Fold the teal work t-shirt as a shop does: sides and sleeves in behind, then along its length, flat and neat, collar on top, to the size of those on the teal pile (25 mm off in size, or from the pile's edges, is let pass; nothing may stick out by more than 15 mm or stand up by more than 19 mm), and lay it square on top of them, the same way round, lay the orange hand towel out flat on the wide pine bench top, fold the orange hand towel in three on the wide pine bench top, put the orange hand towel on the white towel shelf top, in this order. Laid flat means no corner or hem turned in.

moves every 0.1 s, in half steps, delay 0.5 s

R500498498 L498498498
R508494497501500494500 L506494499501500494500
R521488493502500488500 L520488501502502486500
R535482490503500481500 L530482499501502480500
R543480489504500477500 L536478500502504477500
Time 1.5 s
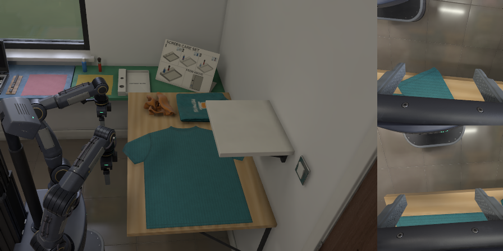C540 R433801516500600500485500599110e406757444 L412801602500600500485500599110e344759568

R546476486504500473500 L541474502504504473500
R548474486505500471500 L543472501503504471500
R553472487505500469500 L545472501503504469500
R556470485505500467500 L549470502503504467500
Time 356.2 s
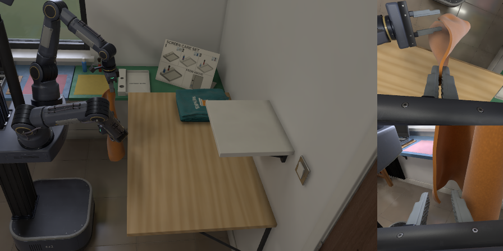C540 R403818628445531578582500558035e421732544 L419772635504600501462500593004e352677661

R500498498
hold
hold
R500500500
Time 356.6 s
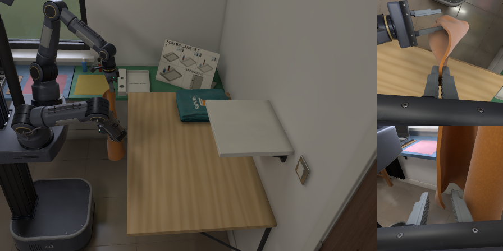C540 R403818628445531578582500558035e421732544 L419772635503600501462500593004e352677661

hold
hold
hold
hold
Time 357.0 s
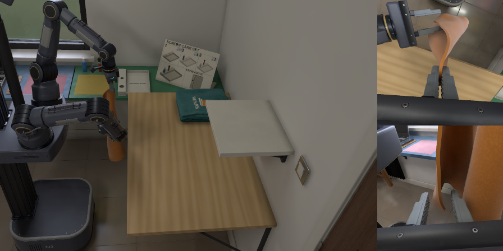C540 R403818627445531578582500557035e421732544 L419772635503600501462500593004e352677661

hold
R496500499500498500485
R496502499500498500477
hold
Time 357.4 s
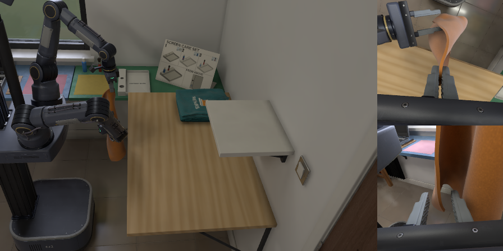C540 R404818628445531578582500557035e421732544 L419772635503600501462500593004e352677661

R496500499
R496498499500500500493
R498498500500502500494
hold
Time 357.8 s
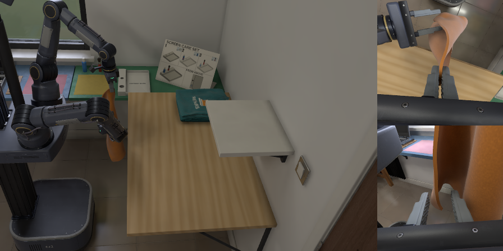C540 R403818627445531577581500558028e421732545 L419772635504600501462500593004e352677661

hold
hold
hold
hold
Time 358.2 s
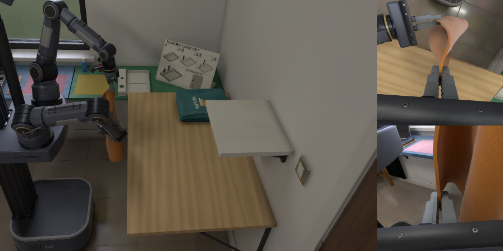C540 R403818627445531578582500558004e421732544 L419772635504600501462500593004e352677661

hold
hold
hold
hold
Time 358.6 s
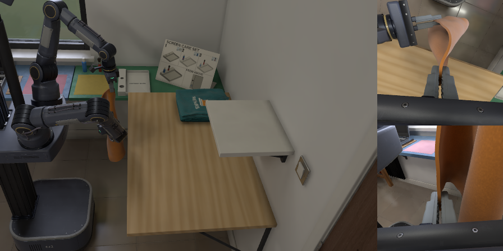C540 R403818627445531578582500558004e421732544 L419772635503600501462500593004e352677661

hold
hold
hold
hold
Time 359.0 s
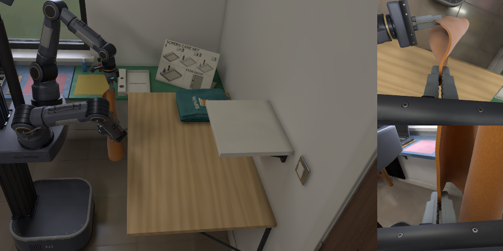C540 R403818627445531578582500558004e421732544 L419772635503600501462500593004e352677661

hold
hold
hold
hold
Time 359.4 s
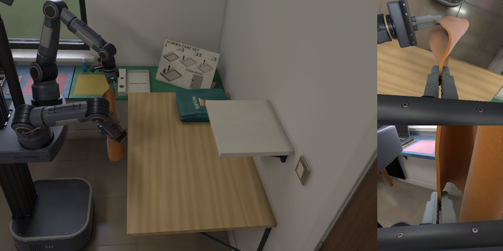C540 R403818627445531578582500558004e421732544 L419772635503600501462500593004e352677661

hold
hold
hold
hold
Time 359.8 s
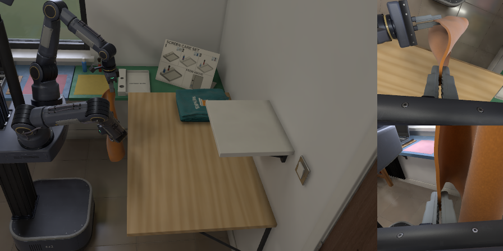C540 R403818627445531578582500558004e421732544 L419772635503600501462500593004e352677661

hold
hold
hold
hold
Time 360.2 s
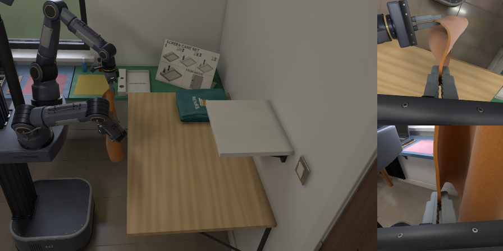C540 R403818627445531578582500558004e421732544 L419772635503600501462500593004e352677661

hold
hold
hold
hold
hold
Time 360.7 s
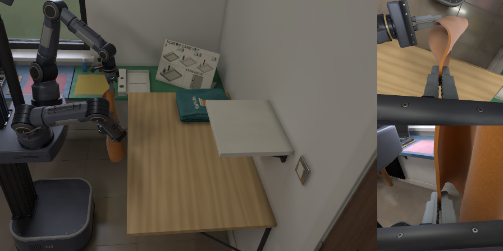C540 R403818627445531578582500558004e421732544 L419772635503600501462500593004e352677661

hold
hold
hold
hold
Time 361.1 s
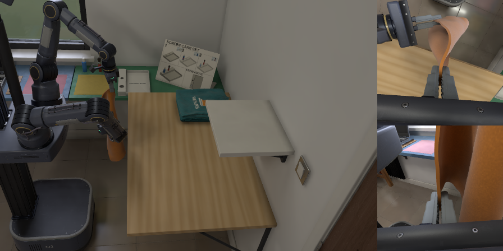C540 R403818627445531578582500558004e421732544 L419772635503600501462500593004e352677661

hold
hold
hold
hold
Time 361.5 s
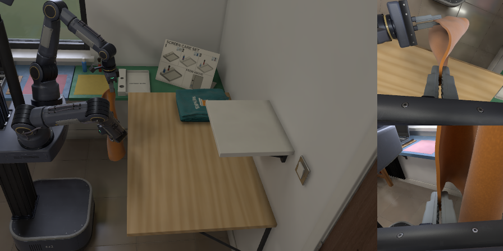C540 R403818627445531578582500558004e421732544 L419772635503600501462500593004e352677661

hold
hold
hold
hold
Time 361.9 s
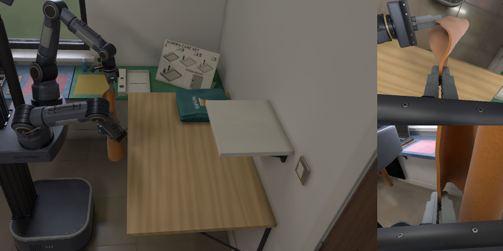C540 R403818627445531578582500558004e421732544 L419772635503600501462500593004e352677661

hold
hold
hold
hold
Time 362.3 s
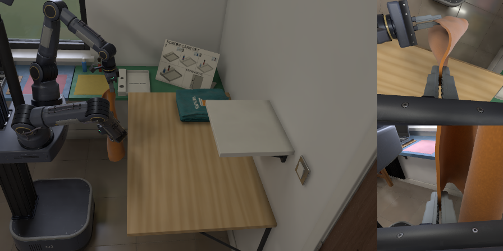C540 R403818627445531578582500558004e421732544 L419772635503600501462500593004e352677661

hold
hold
hold
hold
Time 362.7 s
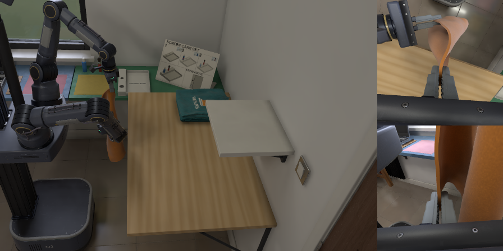C540 R403818627445531578582500558004e421732544 L419772635503600501462500593004e352677661

hold
hold
hold
hold
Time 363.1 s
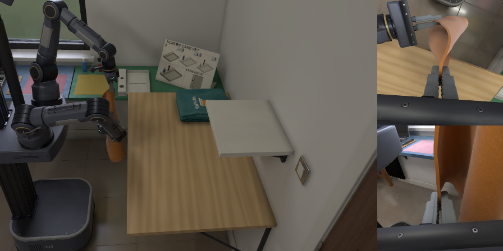C540 R403818627445531578582500558004e421732544 L419772635503600501462500593004e352677661

R502500488495502497500 L496502501500492500500
R508500474491504493500 L496504501500482502500
R509500466489506492500 L496506501500478502500
R511498466487508492500 L496506501500478500500
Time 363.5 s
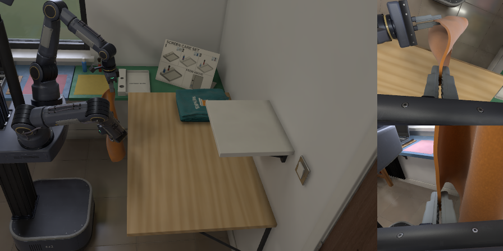C540 R403818627445531578582500558004e421732544 L419772635503600501462500593004e352677661

R510498464485508492500 L494508503498476500500
R512496462485508492500 L494510503498472500500
R514496461482508491500 L494512503500470500500
R514494461482508491500 L496512501500470500500
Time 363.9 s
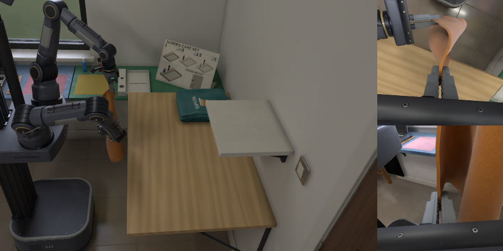C540 R404818625447535577583500556004e420730543 L419772635503600501456500590004e352677661

R514492463482510491500 L496512503498470500500
R514492463480510489500 L496512503498468500500
R514490463480510489500 L496514503498466502500
R517490465480510489500 L494516503498466502500
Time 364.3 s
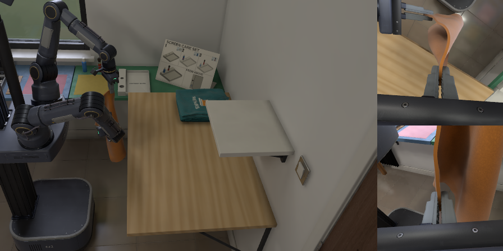C540 R407818616455548576586501550004e415719539 L418775636502600501438500578004e353677659

R517490469478510489500 L496518503500466500500
R516488471478510489500 L496518503500466500500
R516486473476510490500 L496518503498470500500
R514484473472510492500 L498518502496474501500
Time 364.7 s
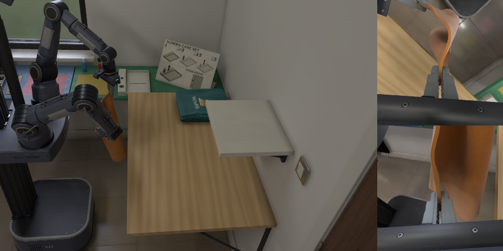C540 R411817607465562570590501544004e409709538 L418778636501600501421500561004e355678657

R514482475472510492500 L498520502496476501500
R514480475472510492500 L499522504498476500500
R514478475472510492500 L498522502498478500500
R515478477474510492500 L498520502496478499500
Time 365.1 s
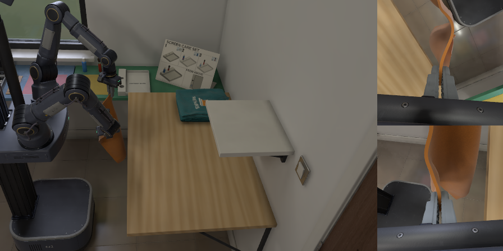C540 R415814600476575562593500536004e401699541 L417782637500600500408500538004e356678655

R513476482477510494500 L498520502496480499500
R512476484475510494500 L500520502498480500500
R512474484477510494500 L500522502498480500500
R512474486479508495500 L500520502498482500500
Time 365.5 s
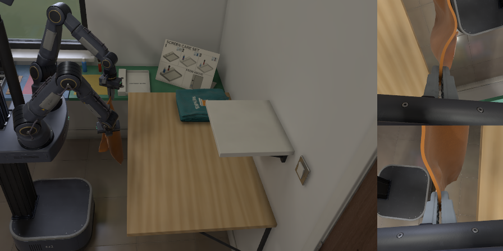C540 R419810594485587546596502529004e392690549 L418787637499600498402500520004e359679654

R510476488479508495500 L500518500498484500500
R509478491481508495500 L500518500498484498500
R507478493483506495500 L500516502498486498500
R505480493485504496500 L500514502498488500500
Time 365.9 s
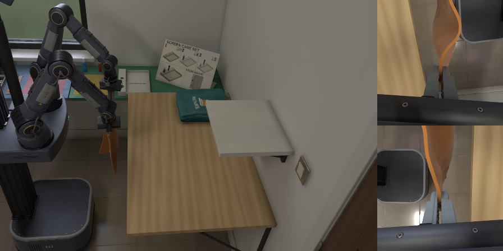C540 R422805590492595530598501521004e383685557 L418792638500600496400500505004e362680652

R503488495489504498500 L500508500498492500500
hold
hold
hold
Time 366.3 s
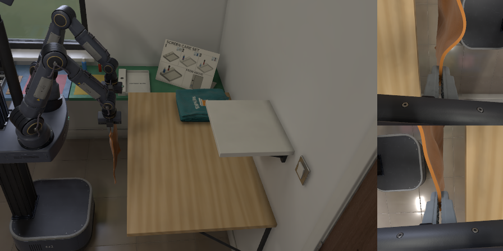C540 R425800588497599516599500515004e376682564 L418797638501600494400500492004e365681651

hold
hold
hold
hold
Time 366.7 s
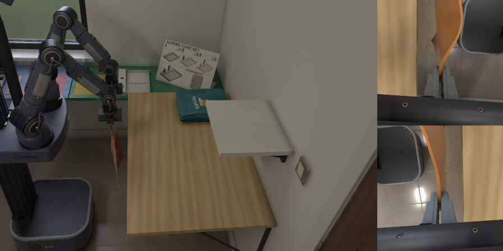C540 R425798587499599510599500512004e375682567 L419798638501600493401500487004e366682651

hold
hold
hold
hold
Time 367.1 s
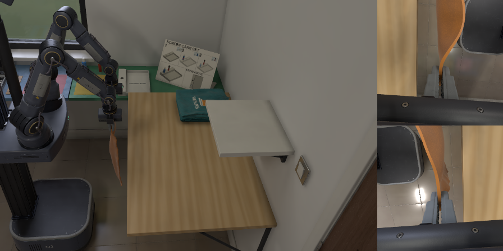C540 R425798587499599510599500513004e375682567 L419798638501600493401500487004e366682651

hold
hold
hold
hold
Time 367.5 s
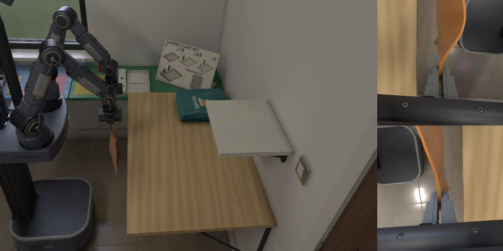C540 R425798587499599510599500513004e375682567 L419798638501600493401500487004e366682651

hold
hold
hold
hold
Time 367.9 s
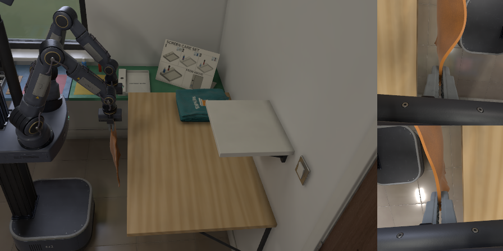C540 R425798587499599510599500513004e375682567 L419798638501600493401500487004e366682651

hold
hold
hold
hold
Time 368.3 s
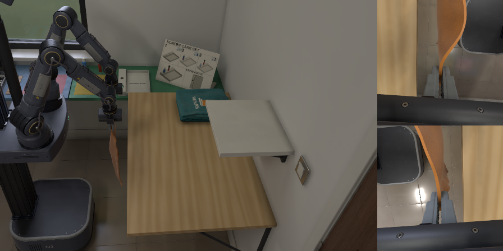C540 R425798587499599510599500513004e375682567 L419798638501600493401500487004e366682651

hold
hold
hold
hold
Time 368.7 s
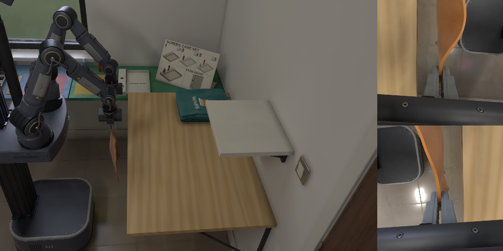C540 R425798587499599510599500513004e375682567 L419798638501600493401500487004e366682651

B503500500
B511500500
B522499500
B533499500
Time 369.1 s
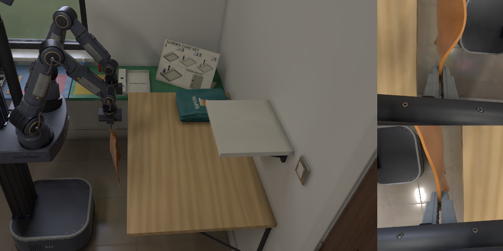C540 R425798587499599510599500513004e375682567 L419798638501600493401500488004e366682651

B544498500
B552498500
L500500500 B558498501
B562498501
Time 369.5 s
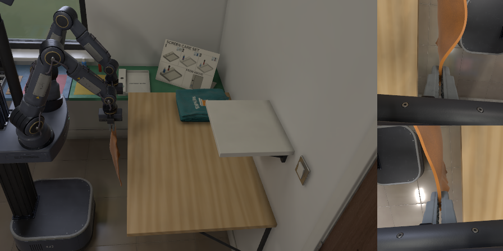C540 R428798587499599510599499513004e380682567 L421798639501600493401500488004e371682652

B564498500
B561498500
B559498500
B554498500
